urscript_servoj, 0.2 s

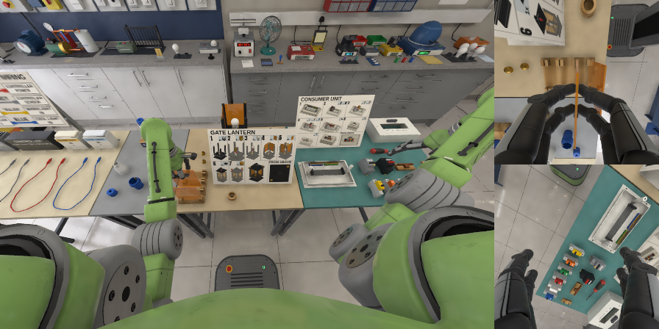R joints 52 25 81 9 63 -151 -20, 399 -606 319, 0 0 -100, 86 51 0, 126, tips 18 -74 147, 18 74 147, -18 74 147, -18 -74 147. L joints 8 -23 86 51 61 -149 50, 474 253 196, 1 0 -100, -100 4 -1, 0, tips 18 6 146, 18 -7 147, -18 -8 147, -18 6 146. Torso joints 848. Base. Head -2 56. Camera 102 -6 802, 56 -2 -83, -4 -100 0
servoj([0.9092, 0.4326, 1.4057, 0.1505, 1.0971, -2.6345, -0.3532]) # right
rq_move(0) # right
set_thumb([0.018, -0.074, 0.147]) # right
set_index([0.018, 0.074, 0.147]) # right
set_middle([-0.018, 0.074, 0.147]) # right
set_ring([-0.018, -0.074, 0.147]) # right
servoj([0.1475, -0.4001, 1.5061, 0.8831, 1.0699, -2.6009, 0.8751]) # left
rq_move(255) # left
set_thumb([0.018, 0.006, 0.146]) # left
set_index([0.018, -0.007, 0.147]) # left
set_middle([-0.018, -0.008, 0.147]) # left
set_ring([-0.018, 0.006, 0.146]) # left
set_torso([0.848])
set_base([0.000, 0.000, 0.0000])
set_head([-0.0424, 0.9796])

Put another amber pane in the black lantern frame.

servoj([0.9083, 0.4322, 1.4063, 0.1503, 1.0970, -2.6349, -0.3525]) # right
servoj([0.1476, -0.3884, 1.5284, 0.8485, 1.0885, -2.6249, 0.8857]) # left
set_thumb([0.018, -0.006, 0.139]) # left
set_index([0.018, 0.016, 0.134]) # left
set_middle([-0.018, 0.016, 0.134]) # left
set_ring([-0.018, -0.015, 0.135]) # left
